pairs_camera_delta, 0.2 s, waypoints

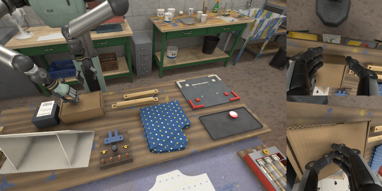R -417 34 853, 41 57 71, 88 -46 -14, 0, tips 0 -6 143, 23 2 145, 0 7 148, -23 1 145. L -369 -111 931, 2 71 70, 96 -22 20, 60, tips 0 40 145, 23 -38 147, 0 -38 147, -23 -37 147. Base. Camera 717, -1 -71 -71

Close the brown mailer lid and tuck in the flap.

R: position x=+0 y=+4 z=+5 rotation rx=+0.0 ry=+0.1 rz=+0.0 thumb thumb_x=+0 thumb_y=+0 thumb_z=+0 index index_x=+0 index_y=+1 index_z=+0 middle middle_x=+0 middle_y=-5 middle_z=-2 ring ring_x=+0 ring_y=+1 ring_z=+0 | L: position x=+0 y=+0 z=+0 grip=+1 thumb thumb_x=+0 thumb_y=+0 thumb_z=+0 index index_x=+0 index_y=+0 index_z=+0 middle middle_x=+0 middle_y=+0 middle_z=+0 ring ring_x=+0 ring_y=+0 ring_z=+0 | base forward=+0 left=+0 turn_left=+0.0
